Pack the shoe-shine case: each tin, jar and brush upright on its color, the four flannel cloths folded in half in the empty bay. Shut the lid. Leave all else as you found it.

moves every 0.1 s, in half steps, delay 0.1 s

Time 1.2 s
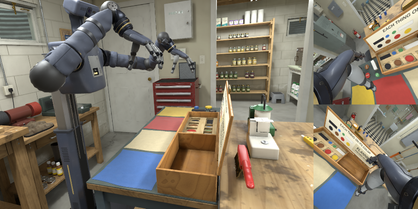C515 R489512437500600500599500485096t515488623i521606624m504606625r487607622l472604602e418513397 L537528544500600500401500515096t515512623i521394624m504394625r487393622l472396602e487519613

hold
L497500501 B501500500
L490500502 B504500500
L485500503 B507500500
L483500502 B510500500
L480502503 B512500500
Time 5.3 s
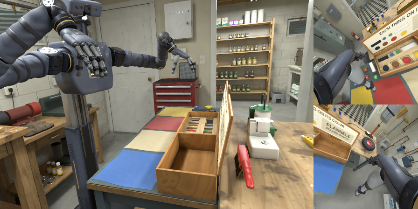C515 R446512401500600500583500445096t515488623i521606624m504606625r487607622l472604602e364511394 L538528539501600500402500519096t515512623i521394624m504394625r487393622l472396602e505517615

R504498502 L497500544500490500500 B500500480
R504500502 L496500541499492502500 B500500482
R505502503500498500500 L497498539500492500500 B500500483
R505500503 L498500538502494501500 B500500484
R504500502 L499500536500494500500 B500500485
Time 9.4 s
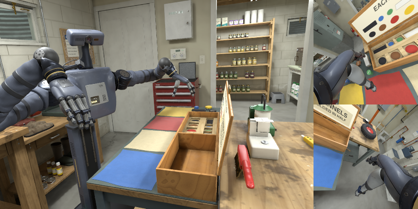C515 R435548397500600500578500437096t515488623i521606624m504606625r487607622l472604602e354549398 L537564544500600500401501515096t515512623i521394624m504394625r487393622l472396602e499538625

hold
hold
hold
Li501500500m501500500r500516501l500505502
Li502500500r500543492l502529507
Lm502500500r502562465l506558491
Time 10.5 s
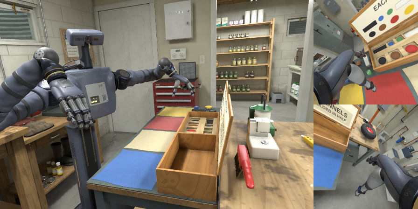C515 R435548397500600500578500437096t515488623i521606624m504606625r487607622l472604602e354549398 L537564544500600500401500515096t515512623i524395624m506394625r490461570l478462563e499538625

L506502506500502500500t500490501i500514501m500511500
L515506510500504500500t500489501i500514501m500512500
L525510518500508500500t500488501m500512500
L535514528500512500500t500495500m500505500
L546520536500514500500t500497500m500501500
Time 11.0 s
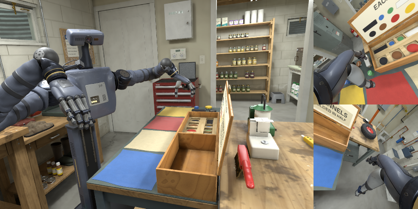C515 R435548397500600500578500437096t515488623i521606624m504606625r487607622l472604602e354549398 L541566547500600500402500519077t515500625i524409626m506407625r490460566l478461560e494532629

L555524541500516500500t500491500i500505500m500504500r500500498l501500498
L558524545498518499500t500498500i499500500m500501500r499500500l501500500e471474516
L560524546498520499500i500499500m500502500r500500501e477484513
L560524546498520499500r500500501l500500501e488490505
L558526545500518500500e494492503
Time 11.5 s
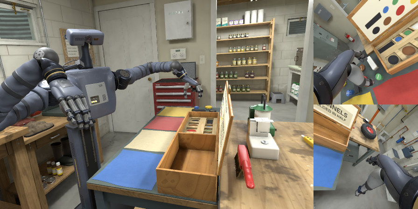C515 R435548397500600500578500437096t515488623i521606624m504606625r487607622l472604602e354549398 L557573559500600500407500536071t515496625i523410626m506410625r490460566l479461560e487526634

L559526543500518500500e503504499
L560528541500520500500e509510496
L560534537501518498500e515520492
L557540533501516498500
L555546525500514500500
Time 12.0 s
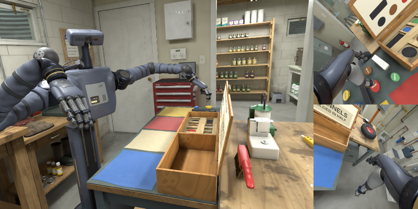C515 R435548397500600500578500437096t515488623i521606624m504606625r487607622l472604602e354549398 L573581570500600500414500551072t515496624i524410626m506410625r490460566l479461560e491530631

L553552519500514500500
L547550514501512498500
L539542512501510498500
L528530508500508500500
L520520506
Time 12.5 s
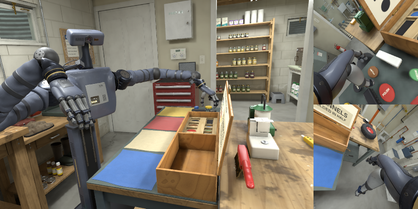C515 R435548397500600500578500437096t515488623i521606624m504606625r487607622l472604602e354549398 L586594574499600500421499561072t515496624i524410626m506410625r490460566l479461560e498540626

L510510503501502498500
hold
hold
hold
L500500500
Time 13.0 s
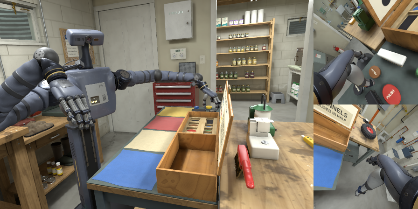C515 R435548397500600500578500437096t515488623i521606624m504606625r487607622l472604602e354549398 L588596575500600500422500563072t515496624i524410626m506410625r490460566l479461560e499541625

L500502500
L500510500
L497518501
L496530500498500499500
L496538500
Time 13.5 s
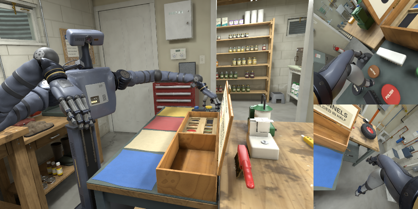C515 R435548397500600500578500437096t515488623i521606624m504606625r487607622l472604602e354549398 L587600575500600500422500562072t515496624i524410626m506410625r490460566l479461560e499541625

L497540501
L500536500
L500528500
L498516499
L498506499
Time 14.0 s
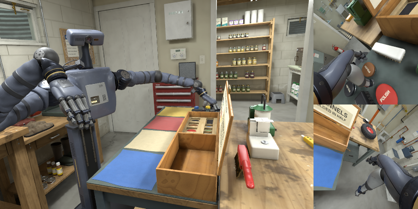C515 R435548397500600500578500437096t515488623i521606624m504606625r487607622l472604602e354549398 L587608575500600500422500562072t515496624i524410626m506410625r490460566l479461560e499543624

hold
hold
Lt500493500i500506500m500507500
Lt500488500i500511500m500512500
Lt500488500i500511500m500512500
Lt500490500i500511500m500506500
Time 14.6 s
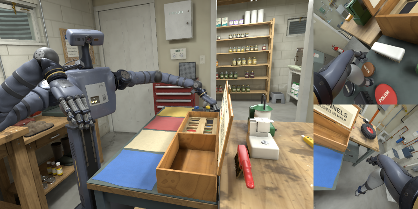C515 R435548397500600500578500437096t515488623i521606624m504606625r487607622l472604602e354549398 L587609575500600500422500562060t515491625i524415626m506416625r490460566l479461560e499543624

Lt500497500i500505500m500505500
Lt500501500i500501500m500502500
Lt500494499i499502499m500505499r500500498l500500499
L500500500t501486498i499506499m500506498r500500497l500500497
Lt501483497i499507499m500507498l501500497
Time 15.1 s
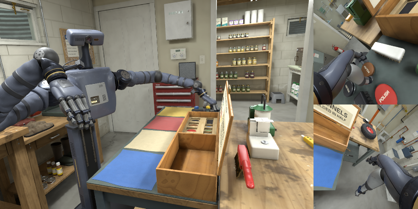C515 R435548397500600500578500437096t515488623i521606624m504606625r487607622l472604602e354549398 L587609575500600500422500562047t515485624i524423625m506423625r490460565l479461559e499543624

Lt501482497i499509499m500510498r500500497
Li499510499r500500497l501499498
Ll501500498
Lr500500497l500500498
L500496500t500483497l500500498
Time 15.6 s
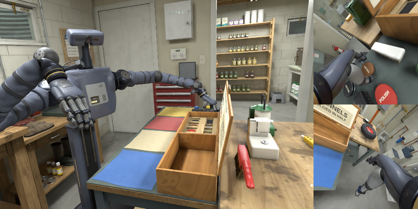C515 R435548397500600500578500437096t515488623i521606624m504606625r487607622l472604602e354549398 L587609575500600500422500562045t516484624i523424626m506424625r490460561l479460555e499543624

L500488500
L500474500500502500500t500484498i500508499m500509498r500499497l500499498
L500458500500504500500l500499498
L500446500500504500500t500485498
L500434500500504500500i499507499m500508498r500499499l500499499
